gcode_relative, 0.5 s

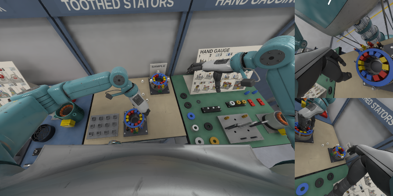R 409 -255 255, 0 0 -100, 70 71 0, 96, tips 15 -30 112, 21 123 113, 4 124 114. L 323 19 132, 19 -14 -97, 73 68 5, 15, tips 15 -25 125, 15 -68 125, 7 -43 71. Base. Camera 110 0 612, 51 0 -86, 0 -100 0

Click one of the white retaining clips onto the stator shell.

T2 G91 G1 X108.1 Y-15.0 Z-44.2 A5.3 B8.1 C16.3 S15.0
T2 M100 (middle) -0.1 0.4 2.3
